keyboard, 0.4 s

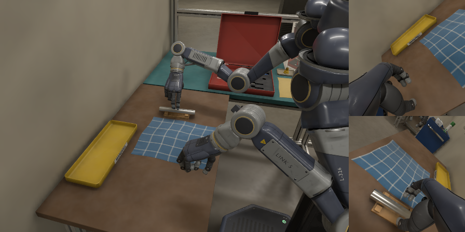R 16 592 958, 0 100 0, -20 0 -98, 48, tips 15 15 125, 24 78 126, 6 78 125, -10 40 66, -21 39 60. L 67 536 503, 0 100 0, 96 0 -29, 35, tips 15 -22 124, 24 -72 125, 7 -72 125, -10 -40 66, -21 -39 60. Base. Camera 1508, 0 57 82, 100 0 0

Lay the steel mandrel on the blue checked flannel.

R> f28 s2 L> x1
